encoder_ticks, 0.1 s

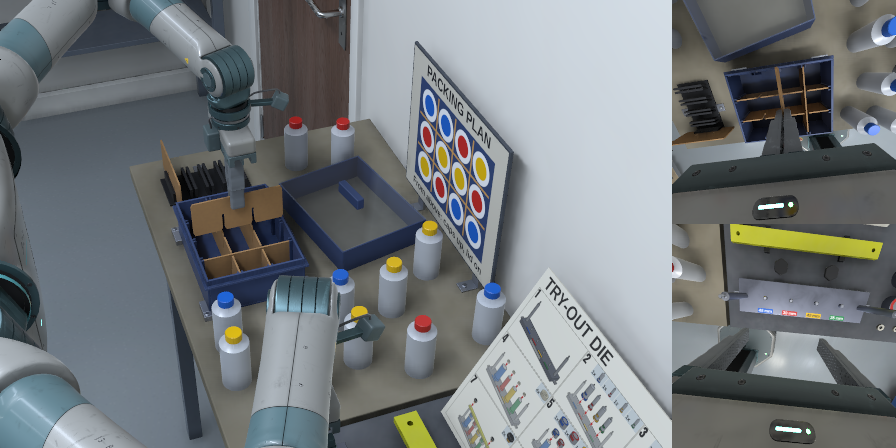R joints 112 66 -106 136 99 -86 69, 417 -315 216, 0 0 -100, 0 -100 0, 128. L joints 101 60 -107 128 -91 81 -110, 471 302 150, 0 0 -100, 5 -100 0, 2. Torso joints 771. Base. Camera 210 -1056 1228, 24 73 -64, 95 -30 1
3319,2797,839,3600,3171,1067,2834,128,3196,2733,835,3508,1018,2970,799,2,771,0,0,2048

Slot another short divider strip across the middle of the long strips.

3320,2797,839,3600,3171,1067,2834,128,3193,2734,834,3508,1014,2968,798,0,771,0,0,2048
